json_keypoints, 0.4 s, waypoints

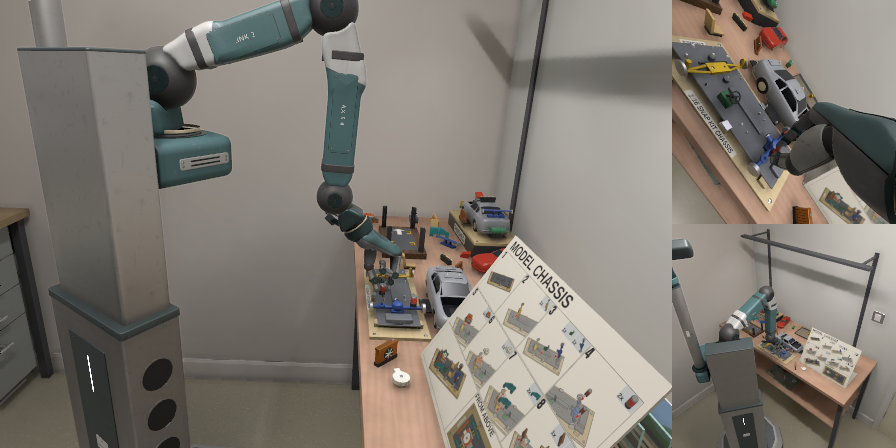R 333 -350 84, -10 -10 -99, 74 -67 0, 0, tips 15 36 124, 16 58 125, 7 45 63. Base. Camera -483 -804 539, 77 55 -32, 59 -81 3
{"arm": {"points": [344.4, -337.4, 203.1, 325.1, -342.9, 84.3, 340.0, -356.4, 84.2], "thumb": [15.1, 36.3, 123.9], "index": [16.1, 58.2, 125.2], "middle": [6.8, 44.7, 63.4]}, "base": [0.0, 0.0, 0.000]}

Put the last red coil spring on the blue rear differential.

{"arm": {"points": [341.6, -338.7, 191.9, 321.7, -344.3, 73.3, 336.5, -357.8, 73.1], "thumb": [17.1, 53.2, 117.9], "index": [18.9, 41.1, 118.2], "middle": [6.8, 44.7, 63.3]}}
